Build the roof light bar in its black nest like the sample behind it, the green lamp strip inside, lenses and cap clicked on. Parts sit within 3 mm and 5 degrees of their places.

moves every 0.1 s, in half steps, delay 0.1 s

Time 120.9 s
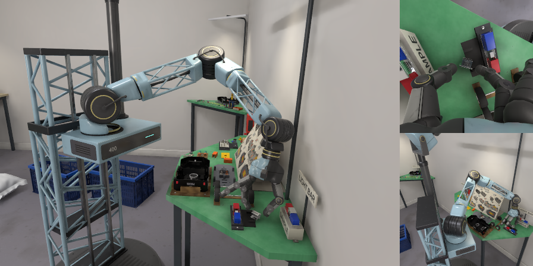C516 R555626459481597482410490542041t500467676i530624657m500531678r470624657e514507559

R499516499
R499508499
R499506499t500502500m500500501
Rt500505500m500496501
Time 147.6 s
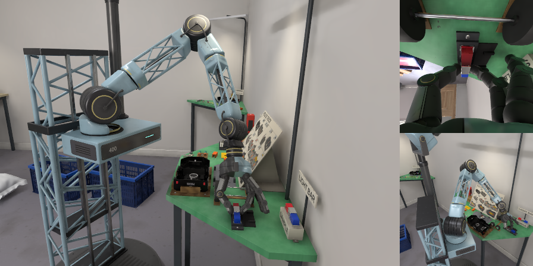C516 R537626458505588452600493497015t500478676i530593677m500516678r470593677e498477557

R500500500t500509497
hold
hold
hold
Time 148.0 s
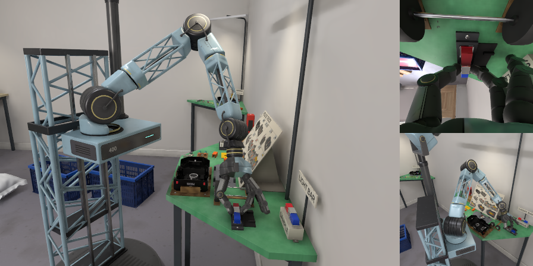C516 R537626458505588453600493497015t500478676i530594677m500516678r470595677e498477557

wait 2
R500502500
hold
R500504500
Rt500510496i500500499m500485494r500500499
hold
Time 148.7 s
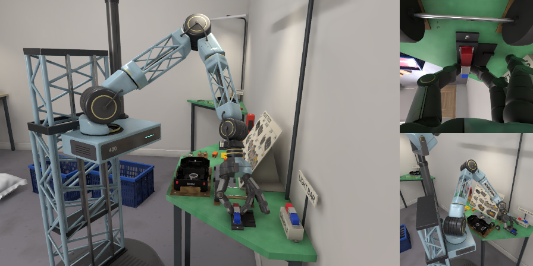C516 R537626458505588453600493497014t500478676i530594677m500516678r470594677e498477557

Rt500511496m500482493
Rt500513495m500479491
Rt500510496m500483493
Rt500503499m500494498
Rt500499500m500501500
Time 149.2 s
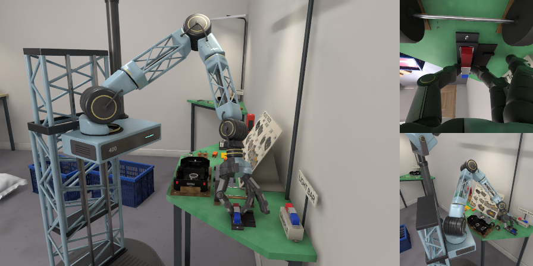C516 R537626458505588453600493497014t500478675i530594676m500516678r470594676e498477557

hold
Rt500499500m500501500
Rt500499500
Rt500497500i500502499m500503500r500502499
Rt500496500m500504500
Rt500496500
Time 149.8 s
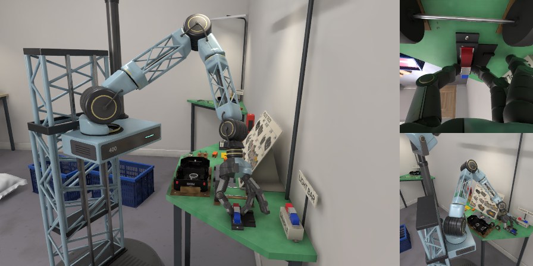C516 R537626458505588453600493497019t500476676i530594676m500518678r470595676e498477556

Rt500498500i500512494m500504500r500512494
R500498500t500501500i500519490r500519489
R500488500501498501500i500517490
R500476500504494504500i500517488r500514491
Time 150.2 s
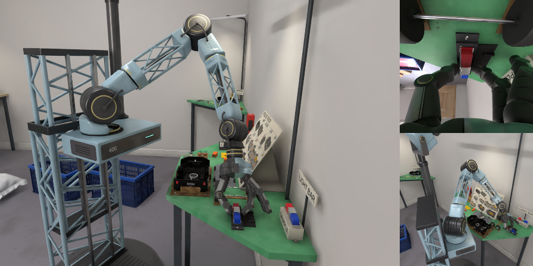C516 R537626458505588453600493497027t500473676i530605671m500523678r470605671e498477556

R504474499514484511500i500512491r500510493
R508478500526474517500i500509493r500508494e494446412
R516484499533466521500i500505496r500507494e501452400
R521488501538460521500e505464398
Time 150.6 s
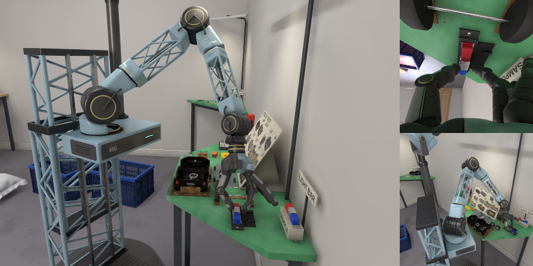C516 R538622458503592462600500507026t500474676i530622659m500524678r470620661e496470548

R523494503538460518500
R521496501537464514500i500501499
R516496501530470510500
R511498500523478506500
